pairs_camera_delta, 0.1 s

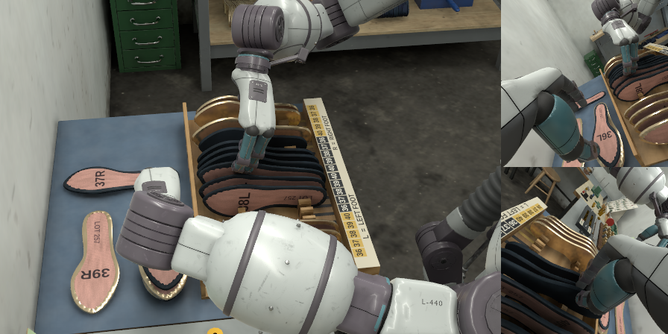R -10 -12 1366, -25 80 55, 9 58 -81, 4, tips 21 42 153, 30 66 156, 6 68 154. L -135 91 1155, -5 51 86, 22 84 -49, 72, tips 22 -12 153, 30 -104 155, 6 -105 154. Base. Camera 993, 1 -75 -66

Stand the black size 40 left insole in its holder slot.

R: position x=+0 y=-1 z=+0 rotation rx=+0.0 ry=+0.0 rz=+0.1 grip=+1 thumb thumb_x=+0 thumb_y=+0 thumb_z=+0 index index_x=+0 index_y=+1 index_z=+0 middle middle_x=+0 middle_y=+1 middle_z=+0 | L: position x=-4 y=-7 z=+16 rotation rx=-1.9 ry=-5.9 rz=-7.8 grip=+10 thumb thumb_x=+0 thumb_y=+4 thumb_z=+0 index index_x=+0 index_y=-5 index_z=+0 middle middle_x=+0 middle_y=-4 middle_z=+0 | base forward=+0 left=+0 turn_left=+0.0
